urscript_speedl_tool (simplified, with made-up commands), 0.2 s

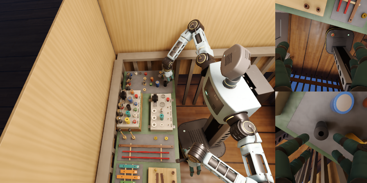R 102 1265 872, 0 100 -1, -57 1 82, 42, tips 19 -29 131, 19 29 131, -19 29 131, -19 -28 131. L 168 1057 168, 0 100 0, -19 0 98, 112, tips 19 66 131, 19 -66 131, -19 -66 131, -19 66 131. Base. Camera 2176, -10 85 51, 99 12 0

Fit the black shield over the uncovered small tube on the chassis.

right: speedl(in_tool([0.003, 0.001, 0.002, 0.00, 0.00, 0.00]), a=5)
right: rq_move(160)
right: set_thumb([0.000, 0.000, 0.000])
right: set_index([0.000, 0.000, 0.000])
right: set_middle([0.000, 0.000, 0.000])
right: set_ring([0.000, 0.000, 0.000])
left: speedl(in_tool([0.000, 0.000, 0.000, 0.00, 0.00, 0.00]), a=5)
left: rq_move(0)
left: set_thumb([0.000, 0.000, 0.000])
left: set_index([0.000, 0.000, 0.000])
left: set_middle([0.000, 0.000, 0.000])
left: set_ring([0.000, 0.000, 0.000])
set_base([0.000, 0.000, 0.00])
